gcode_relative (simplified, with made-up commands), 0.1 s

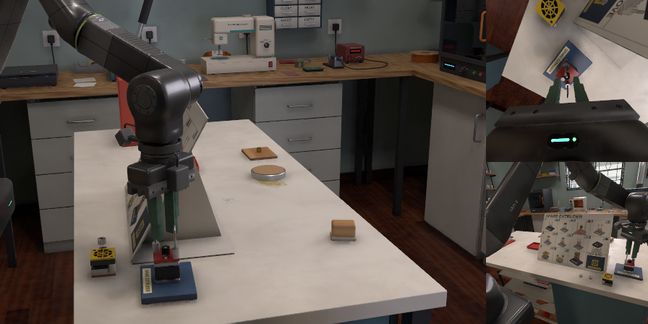R 519 -422 105, 0 0 -100, 70 72 0, 24. Base. Camera 504 -1413 519, 14 95 -29, 99 -15 -2

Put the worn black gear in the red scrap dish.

G91 G1 X0.0 Y0.0 Z-6.9 A0.0 B0.0 C0.0 S19.1
